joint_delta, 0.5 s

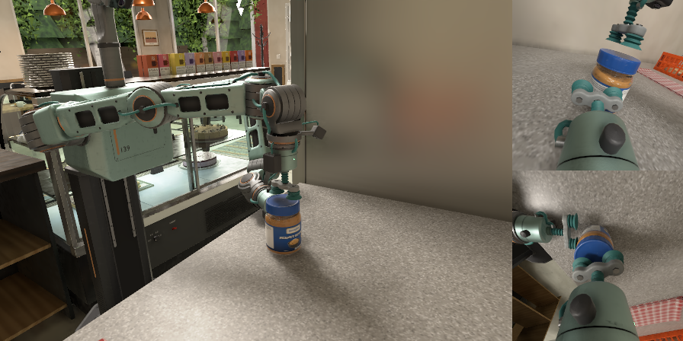R joints 107 -16 8 19 40 -85 80, 724 -94 129, 0 -1 -100, 98 -21 0, 40. L joints 104 0 25 86 -40 52 120, 695 -51 56, 84 -54 -1, -54 -84 0, 40. Torso joints 603. Camera 1077 -687 419, -55 77 -32, 82 57 -5

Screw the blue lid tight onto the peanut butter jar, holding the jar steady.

R620516592635680550353500 L554512443631369559410500
